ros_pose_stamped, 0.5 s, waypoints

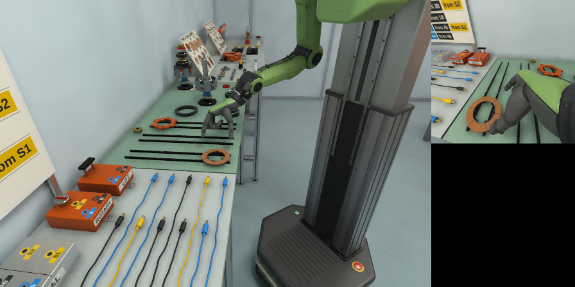R 383 -199 866, 36 42 -83, 76 -65 0, 59, tips 15 -3 125, 15 97 126, 6 44 74, -10 40 66. Base. Camera 751 509 1303, -39 -77 -51, -88 48 -4
pose: {position: {x: 0.3829, y: -0.1987, z: 0.8659}, orientation: {x: -0.868, y: -0.401, z: -0.266, w: 0.121}}
gripper: {position: 0.0586}
thumb: {thumb_x: 0.0147, thumb_y: -0.0034, thumb_z: 0.1246}
index: {index_x: 0.0149, index_y: 0.0968, index_z: 0.1256}
middle: {middle_x: 0.0065, middle_y: 0.0436, middle_z: 0.0744}
ring: {ring_x: -0.0099, ring_y: 0.0400, ring_z: 0.0663}
base: {forward: 0.0000, left: 0.0000, turn_left: 0.000}

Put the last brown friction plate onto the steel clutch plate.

pose: {position: {x: 0.3822, y: -0.2005, z: 0.8659}, orientation: {x: -0.868, y: -0.401, z: -0.267, w: 0.121}}
gripper: {position: 0.0587}
thumb: {thumb_x: 0.0146, thumb_y: -0.0041, thumb_z: 0.1242}
index: {index_x: 0.0150, index_y: 0.0969, index_z: 0.1248}
middle: {middle_x: 0.0065, middle_y: 0.0436, middle_z: 0.0745}
ring: {ring_x: -0.0099, ring_y: 0.0399, ring_z: 0.0665}
base: {forward: 0.0000, left: 0.0000, turn_left: 0.022}
